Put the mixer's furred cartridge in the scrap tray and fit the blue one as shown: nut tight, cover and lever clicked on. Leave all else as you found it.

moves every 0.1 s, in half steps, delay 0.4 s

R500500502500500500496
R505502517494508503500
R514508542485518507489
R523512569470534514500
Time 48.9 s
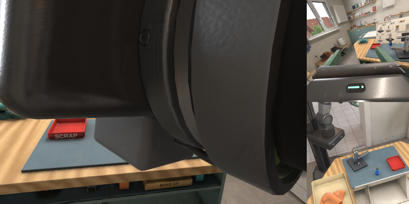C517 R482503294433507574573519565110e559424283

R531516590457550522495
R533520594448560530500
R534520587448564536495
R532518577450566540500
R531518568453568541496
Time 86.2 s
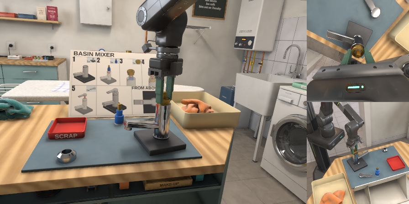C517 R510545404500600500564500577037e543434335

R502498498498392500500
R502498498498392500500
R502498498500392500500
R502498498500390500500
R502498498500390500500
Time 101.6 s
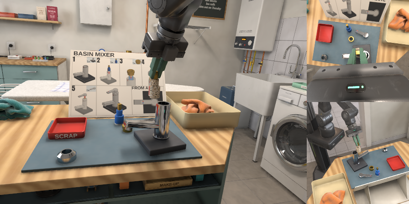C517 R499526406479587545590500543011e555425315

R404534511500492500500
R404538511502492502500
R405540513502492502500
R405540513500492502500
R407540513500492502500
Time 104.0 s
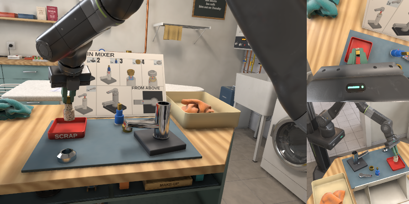C517 R431553416472587541582500557011e506457337

R502526498
R502516498502500502523
R502508498
hold
hold
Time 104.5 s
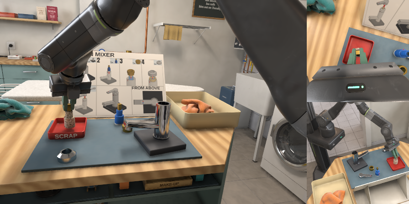C517 R431561416472587541582500557011e504460339

hold
hold
R502498500
hold
hold
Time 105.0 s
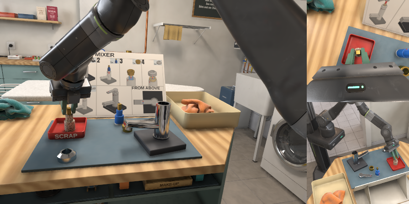C517 R431563416471586542582500557030e503461339

R502474500
R509450503498506500500
R540444519492536499500
R572454538486568501500
R583468544486586499500
R583480542489592496503
R580490540495594495500
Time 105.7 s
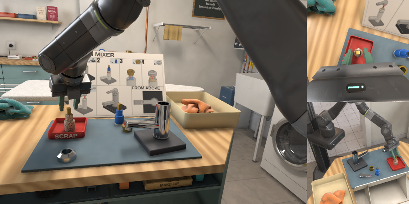C517 R432558416472586542583500555034e505458338

R582496538501596494500
R584504538507596493500
R582508536510590490500
R571512532510570490500
R551514523509546492500
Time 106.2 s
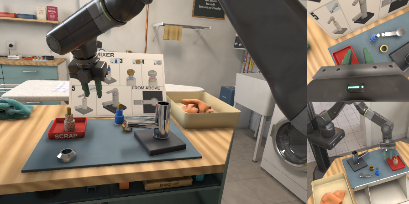C517 R452550428507591541598501481034e507460343

R528510511503524495500
hold
R502498498
hold
hold
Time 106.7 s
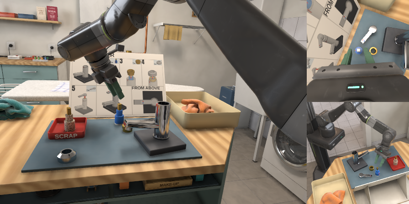C517 R472553437539587530561500421037e505470353

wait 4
R500514498
R500528500502502500500
R500536500
R500534498500502502500
R502528498
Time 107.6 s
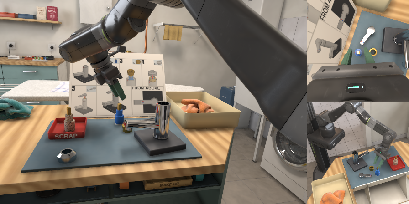C517 R473553437541586529559500419037e504472354

R502522500
R500512500
hold
hold
R502498498500500500463
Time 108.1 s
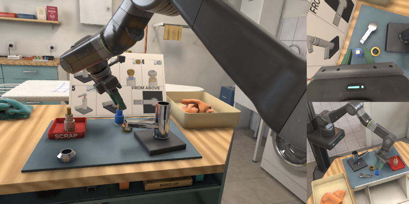C517 R472562437541586529557500418037e503475356

R502498498
hold
hold
hold
hold
hold
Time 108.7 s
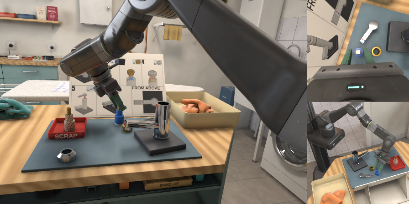C517 R472564438541586529557500418028e502476356

hold
R502482498
R505462495500496500500
R518442487500482500500
R530430476500468500500
R539422467500456500500
R544424462500446500500
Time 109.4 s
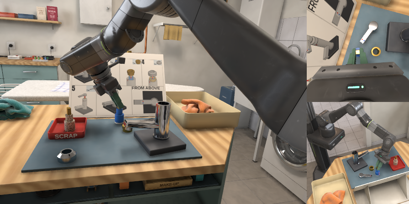C517 R472562437541587529558500418011e502476356

R547428459500438500500
R549430459500434500500
R553434454498432500500
R554440450498432500500
R557448445500434500500
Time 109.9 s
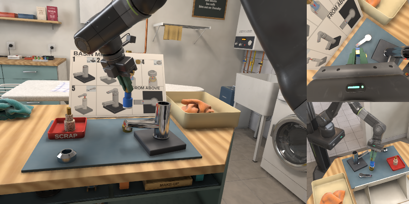C517 R482543430527586543585500447011e516453344

R561458442500438500500
R565476442500444500500
R563492442500452500500
R551506454498466500500
R533514470498480498500
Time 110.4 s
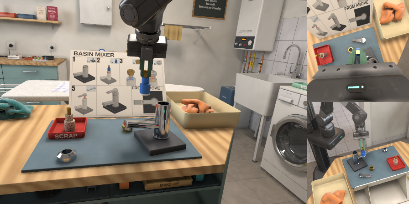C517 R497527417495586550600500509011e543431325

R516512485500492498500
hold
R500500498500500500500
hold
R500500500
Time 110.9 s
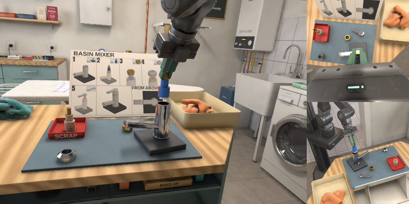C517 R510527405479586546591500541011e559424312

R500508500
R500518498
R500522498
R502522498
R502528500
R500534500
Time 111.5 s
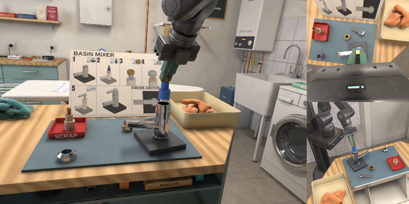C517 R510529405479586546591500541011e559424312

R500536498
R502532498
R502524498
R502518498
R500508498
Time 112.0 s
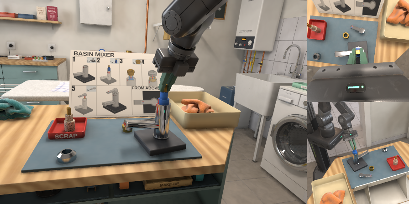C517 R510537405479587546591500541011e555426317

hold
hold
R500502498500498500525
hold
hold
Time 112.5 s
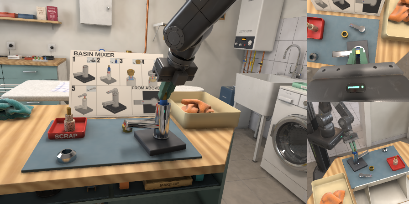C517 R510542405479586546591500541011e553427320

hold
hold
hold
R502488498
R502468498
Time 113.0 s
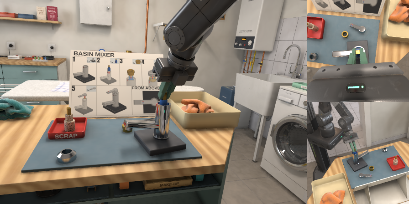C517 R510542405479586546591500542019e553427320

R491452506500502500506
R473446519
R455472531493500495506
R443520535482500489500
R442556537475500484505
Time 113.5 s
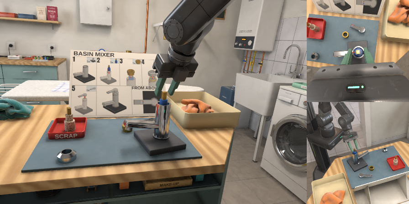C517 R510538405479586546591500542042e554426318

R447566532471500485500
R452568527471502485504
R456572524469500487500
R456576524470498489500
R458576524472498491500
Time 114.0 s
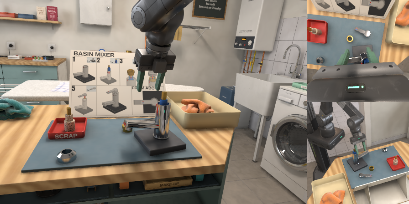C517 R496540414487594533591498541053e544431327

R467566518479498494500
R479550510485498497500
R489530504491500497500
hold
hold
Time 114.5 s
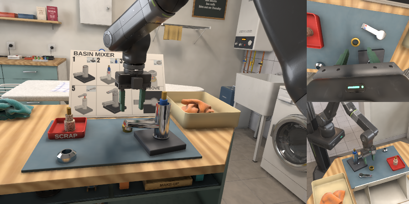C517 R483561421498600505591499542057e525450349

hold
hold
R502514498
R502528498
R502534498
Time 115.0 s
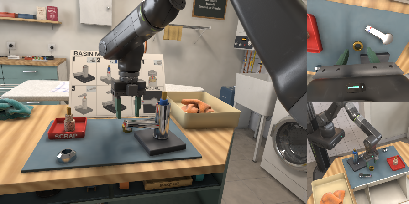C517 R481567422500600500590500543057e520457355

R502534498
R500528498
R500522498
R502512498
hold
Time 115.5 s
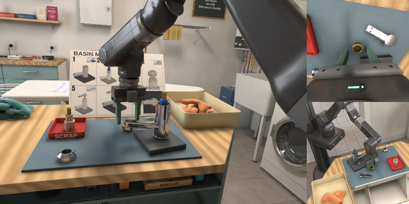C517 R481573422500600500590500543057e519460356

hold
R500498498502500500460
R500498498502500500460
R502498498500500500460
hold
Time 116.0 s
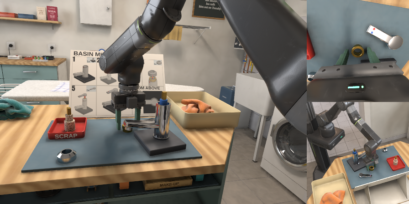C517 R481577422500600500590500543057e517462358

R502498498500500500460
R500498498500500500490
R500498498500500500490
R500498500500500500490
hold
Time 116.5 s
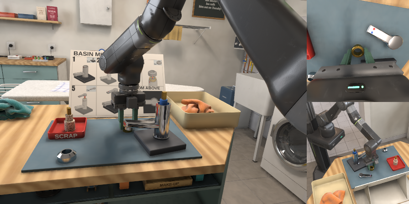C517 R481577422500600500590500543037e517462358

R502498498
hold
hold
hold
R502482498
R502462498
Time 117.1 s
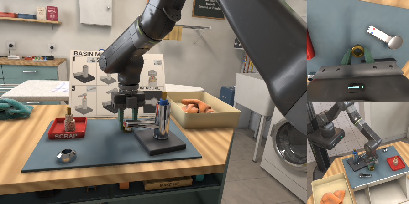C517 R481577422500600500590500543037e517462358

R505434495
R513416492
R522404486500502500500
R529404481
R538408475500502500500
R546414471500502500500
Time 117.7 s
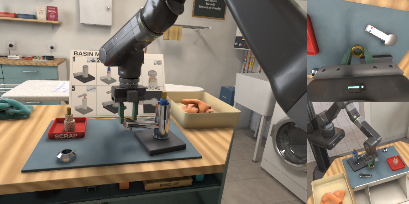C517 R482569421500600500590500543037e520458355

R553420466500502500500
R558426461500502500500
R567440455500502500500
R571458455500502498500
R558482463
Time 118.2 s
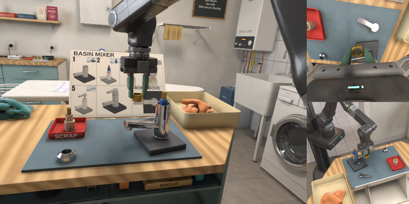C517 R491544416499600500591500541037e532443344

R540502472
R520506486
R507500495
hold
hold
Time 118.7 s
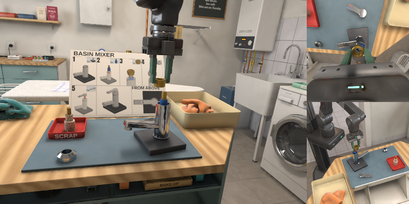C517 R508531405500600501592500540037e546432331

R502508498500502500500
R502518498
R502528498
R502532498
R502528498
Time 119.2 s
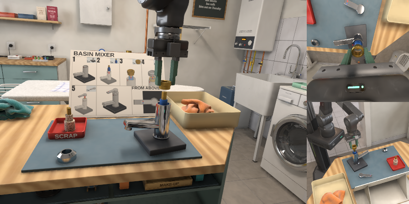C517 R510532404500600500592500539037e547431330

R502520498
R501516496
R500518498
R500518498
R502516498
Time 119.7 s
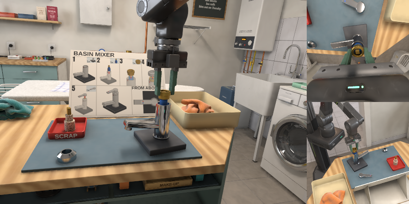C517 R511540404500600500592500539037e545433333

R502508498
hold
hold
R500502500500546502500
R500502500500592502500
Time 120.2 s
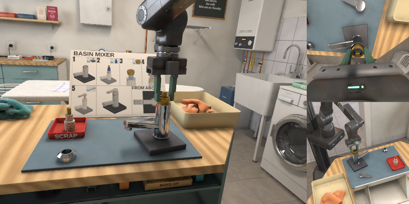C517 R511545404500600500592500539037e544434334

R500502500500606500500
R502502500500608500500
R502502500500610500500
R502502500502610500500
R502502500502610500500
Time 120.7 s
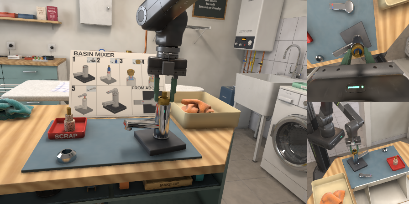C517 R510545404500600500600500496037e543434335

R502502500500610500500
R502502498500608500500
R504502497500608500500
R504502497500610500500
R504502497500610500500
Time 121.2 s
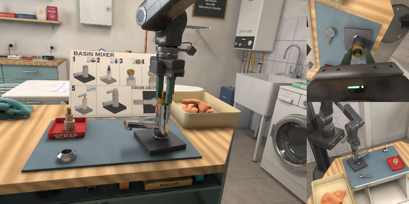C517 R510545404500600500547500412037e543434335

R504502497500610500500
R504502497500610498500
R503502495500610498500
R503502495500610498500
R503502495500608498500
